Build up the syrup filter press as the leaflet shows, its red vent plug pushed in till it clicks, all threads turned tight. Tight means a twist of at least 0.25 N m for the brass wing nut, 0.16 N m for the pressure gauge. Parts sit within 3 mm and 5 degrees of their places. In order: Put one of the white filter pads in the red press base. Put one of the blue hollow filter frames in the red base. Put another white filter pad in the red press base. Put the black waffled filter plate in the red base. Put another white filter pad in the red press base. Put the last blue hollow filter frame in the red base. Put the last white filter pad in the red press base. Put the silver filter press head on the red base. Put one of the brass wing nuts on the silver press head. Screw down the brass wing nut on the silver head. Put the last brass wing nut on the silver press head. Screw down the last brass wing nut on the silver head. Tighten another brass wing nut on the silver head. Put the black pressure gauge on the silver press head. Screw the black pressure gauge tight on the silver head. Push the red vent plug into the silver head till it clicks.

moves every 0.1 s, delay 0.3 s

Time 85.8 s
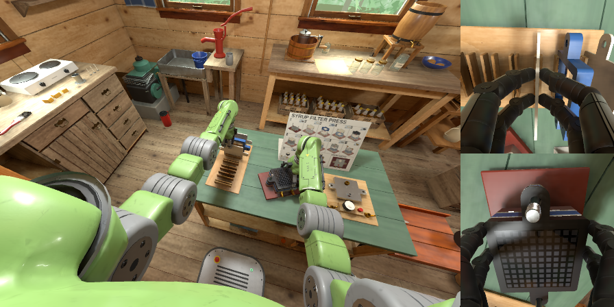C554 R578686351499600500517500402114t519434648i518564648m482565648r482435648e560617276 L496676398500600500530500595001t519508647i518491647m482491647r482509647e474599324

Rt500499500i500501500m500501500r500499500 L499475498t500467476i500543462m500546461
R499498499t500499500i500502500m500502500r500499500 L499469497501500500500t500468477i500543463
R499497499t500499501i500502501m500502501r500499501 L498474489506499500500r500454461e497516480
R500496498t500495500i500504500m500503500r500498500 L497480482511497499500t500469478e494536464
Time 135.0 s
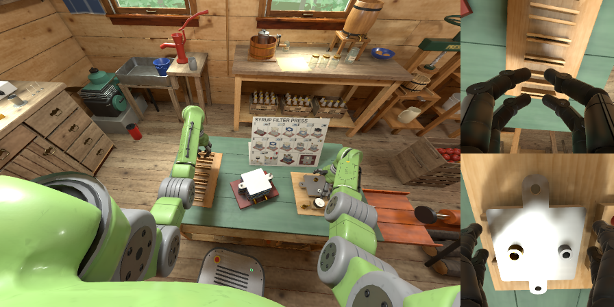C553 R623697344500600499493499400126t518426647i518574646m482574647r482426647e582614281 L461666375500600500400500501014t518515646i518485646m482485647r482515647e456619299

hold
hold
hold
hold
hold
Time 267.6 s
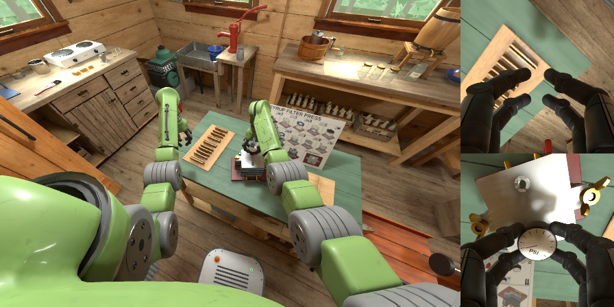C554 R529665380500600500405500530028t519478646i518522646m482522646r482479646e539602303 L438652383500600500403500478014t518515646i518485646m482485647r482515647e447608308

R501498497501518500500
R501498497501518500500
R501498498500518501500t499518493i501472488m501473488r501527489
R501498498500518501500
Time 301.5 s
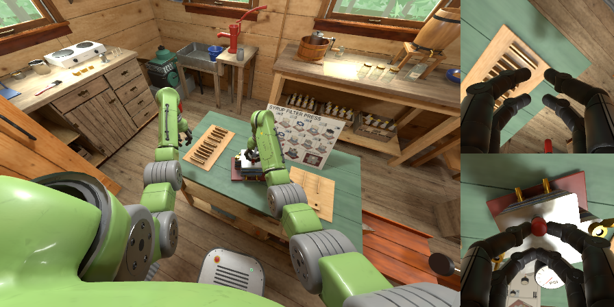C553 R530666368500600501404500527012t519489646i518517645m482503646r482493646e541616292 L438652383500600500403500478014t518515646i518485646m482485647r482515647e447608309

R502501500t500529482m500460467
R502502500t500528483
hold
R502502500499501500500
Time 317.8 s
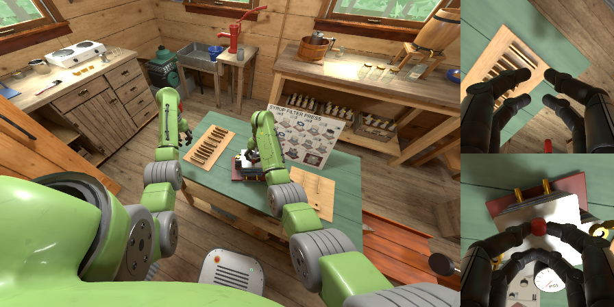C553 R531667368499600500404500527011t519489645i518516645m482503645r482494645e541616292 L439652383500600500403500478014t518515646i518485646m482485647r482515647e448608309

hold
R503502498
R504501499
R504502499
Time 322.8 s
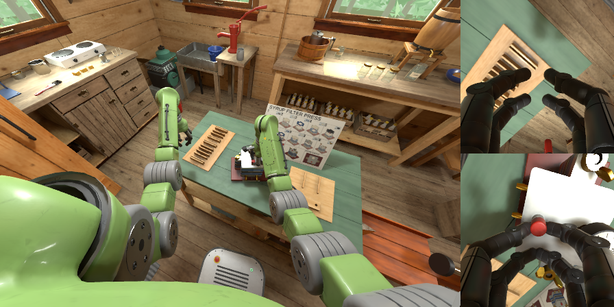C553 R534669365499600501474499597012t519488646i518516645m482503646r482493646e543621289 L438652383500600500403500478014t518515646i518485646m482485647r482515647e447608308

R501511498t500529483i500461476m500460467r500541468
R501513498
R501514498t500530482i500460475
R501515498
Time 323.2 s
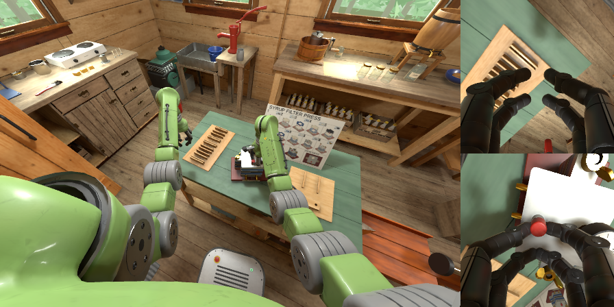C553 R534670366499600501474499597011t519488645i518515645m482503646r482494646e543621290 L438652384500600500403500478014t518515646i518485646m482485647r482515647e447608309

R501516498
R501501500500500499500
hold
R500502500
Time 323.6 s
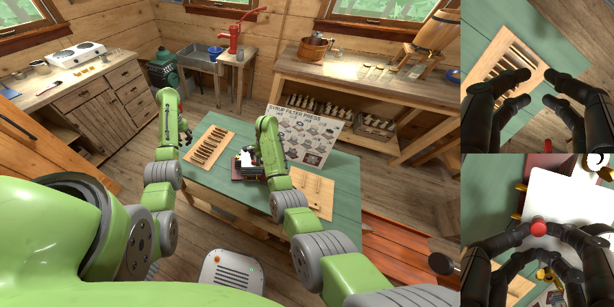C553 R534670367498600501474498597011t519488645i518515644m482503646r482494645e543621291 L438652384500600500403500478014t518515646i518485646m482485647r482515647e447608310

hold
hold
hold
R500502498
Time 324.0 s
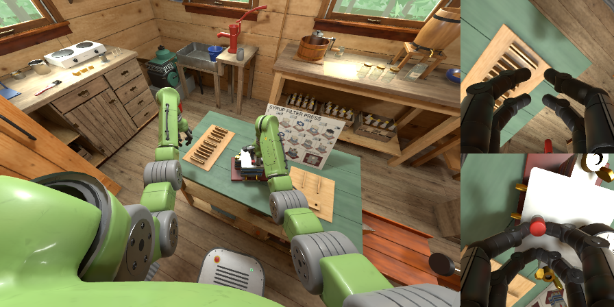C553 R534670365498600501474499596011t519488645i518515645m482503646r482494645e543621289 L438652383500600500403500478014t518515646i518485646m482485647r482515647e447608309

R501501498500500499500
R501500498
R500499498
R500498498
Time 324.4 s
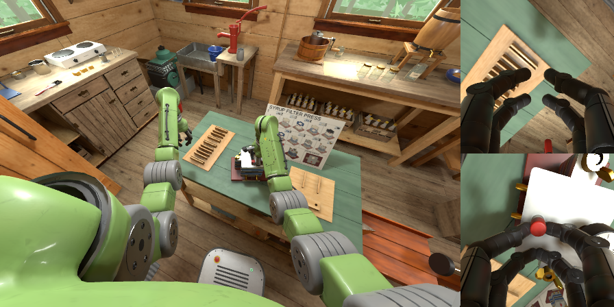C553 R534670365499600501474499596011t519488645i518515645m482503646r482494645e543621289 L438652383500600500403500478014t518515646i518485646m482485647r482515647e447608309

R501497498
R501496498t500526486i500466480m500465474r500535475
Rt500524487i500467481m500466475r500534477
R500495499t500527484i500463477m500463471r500537472
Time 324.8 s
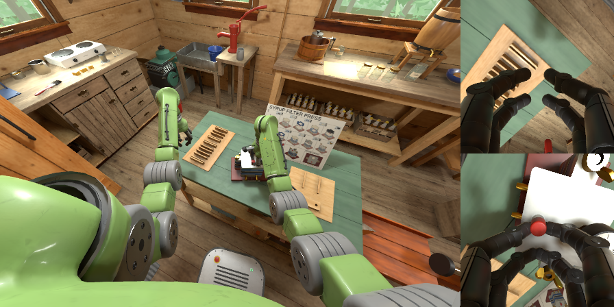C554 R534670365500600501474499596011t519488645i518515645m482503646r482494645e542621288 L438652383500600500403500478014t518515646i518485646m482485647r482515647e447608308

Rt500530481i500460473m500460466r500541468
hold
Rm500460467
hold
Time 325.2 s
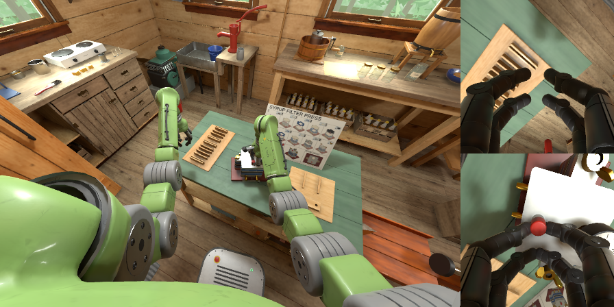C554 R534669364500600501474499596011t519488645i518515645m482503646r482494645e542621288 L438652383500600500403500478014t518515646i518485646m482485647r482515647e447608308

R500499498500500500500
hold
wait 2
R501499499500500500500
hold
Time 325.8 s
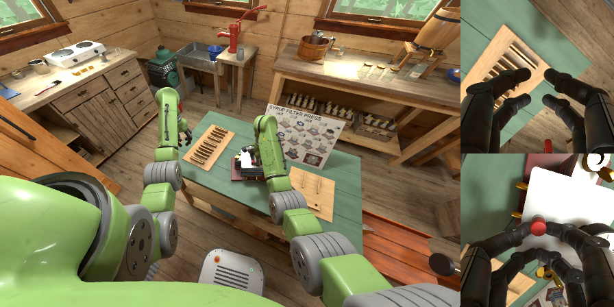C554 R534669364501600501474499596011t519488645i518515645m482503645r482494645e542621288 L438652383500600500403500478014t518515646i518485646m482485647r482515647e447608308

Rm500461467r500540468
Rm500462467r500539468
Rt499530482r500538469
Rm500463467
Rr500537469
Rt500530482m500465468r500536469
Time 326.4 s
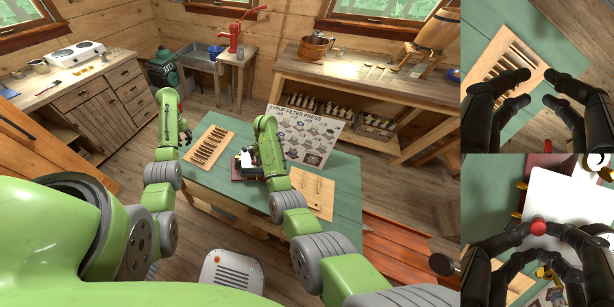C553 R534670365501600501474500596011t519488645i518515645m482503645r482494645e542621288 L438652383500600500403500478014t518515646i518485646m482485647r482515647e447608308

Rt500526485i500465478m500470474r500531475
R501498498t500511495i500484493m500489492r500511492
R501496498500500501500t500499500i500500501m500506501r500494501
R501496498i500501500m500507502r500492502
R501496498t500498500i500501500m500508502r500492502
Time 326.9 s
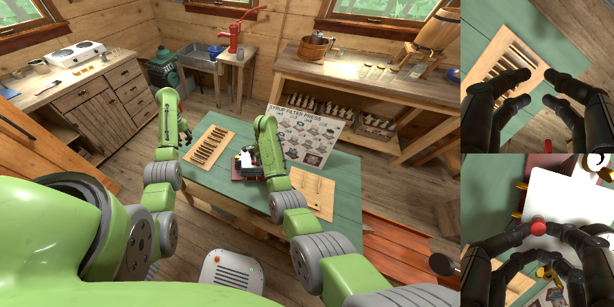C553 R534670365501600501474500596011t518488645i518515645m482503643r482494643e542621288 L438652383500600500403500478014t518515646i518485646m482485647r482515647e447608308

Rt500499499i500501499m500505501
Rt500496500i500504500m500505501r500495501
Rt500493500i500508500m500512501r500491501
Rt500495500i500508500m500512501r500492501
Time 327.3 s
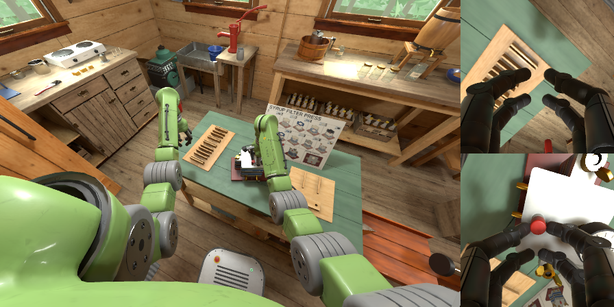C554 R534668364500600501474499596016t518486646i518518646m482509645r482487645e542621288 L438652383500600500403500478014t518515646i518485646m482485647r482515647e447608308

Rt500497501i500504501m500509501r500494501
hold
Ri500504502
hold
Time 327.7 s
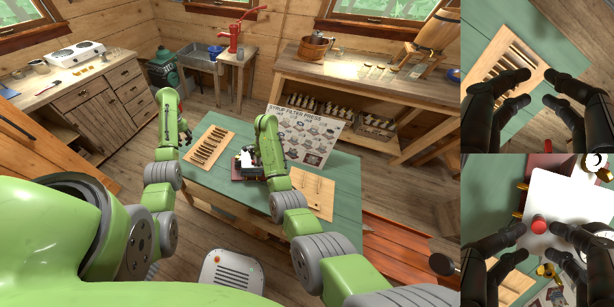C553 R534668364500600501474499596027t518480646i518522645m482519646r482479646e542621288 L438652383500600500403500478014t518515646i518485646m482485647r482515647e447608308

R501497499m500499500r500501500
R501493498i500504500
R501485498
R501478498i500502500
R501472499i500498500
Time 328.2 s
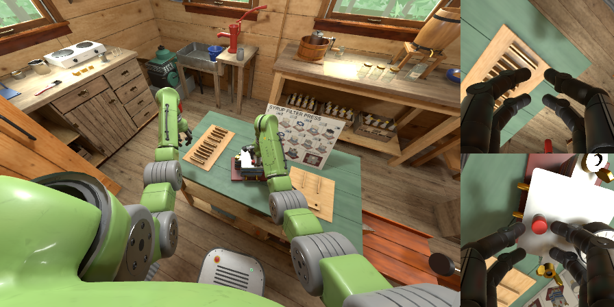C553 R534668365500600501473499596029t518479647i518524647m482523646r482477646e542621288 L438652383500600500403500478014t518515646i518485646m482485647r482515647e447608308

R501468499i500496500
R501462499i500495500
R501456499
R501460499
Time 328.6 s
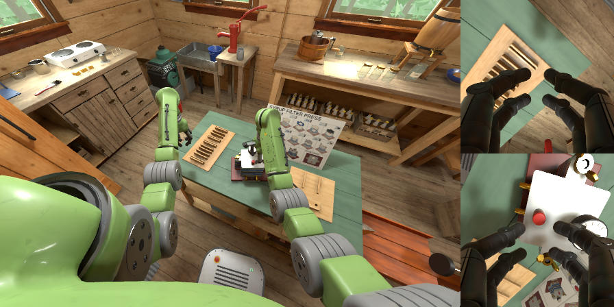C554 R534660364500600501474499596032t518479647i518527647m482522646r482478646e542618289 L438652383500600500403500478014t518515646i518485646m482485647r482515647e447608308

R501471499
R501484498
R501494498
hold
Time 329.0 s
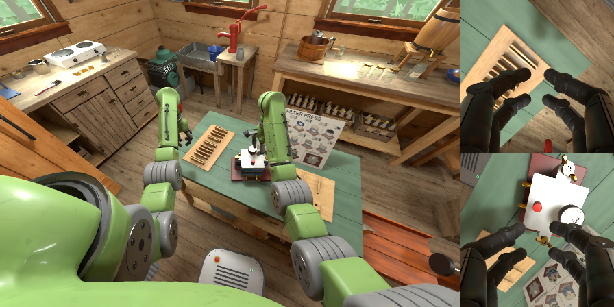C553 R534643365500600501474499596027t518479647i518522647m482522646r482478646e542609292 L438652383500600500403500478014t518515646i518485646m482485647r482515647e447608308

hold
hold
hold
hold
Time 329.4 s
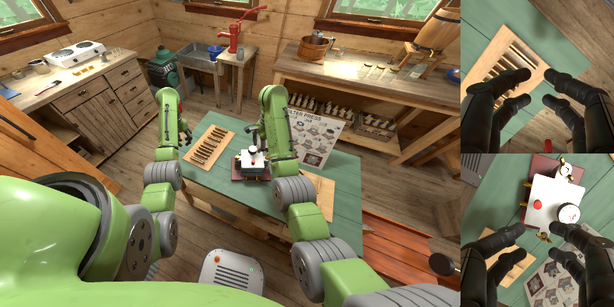C553 R534639365500600501474499596027t518479647i518522647m482522646r482478646e542605293 L438652383500600500403500478014t518515646i518485646m482485647r482515647e447608308

hold
hold
hold
hold
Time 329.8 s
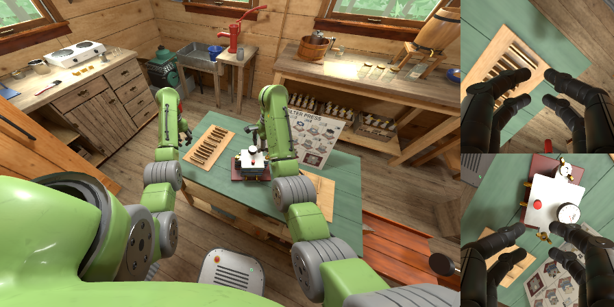C554 R534639365500600501474499596027t518479647i518522647m482522646r482478646e542605292 L438652383500600500403500478014t518515646i518485646m482485647r482515647e447608308

hold
hold
hold
hold
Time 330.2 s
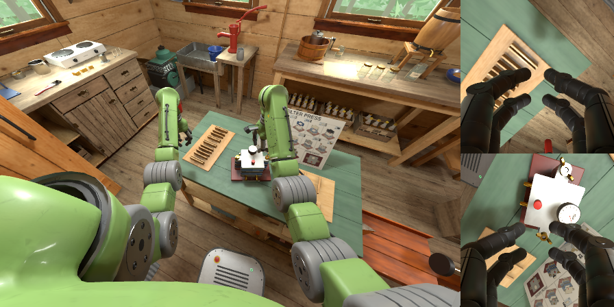C553 R534639365500600501474499596027t518479647i518522647m482522646r482478646e542605292 L438652383500600500403500478014t518515646i518485646m482485647r482515647e447608308

done
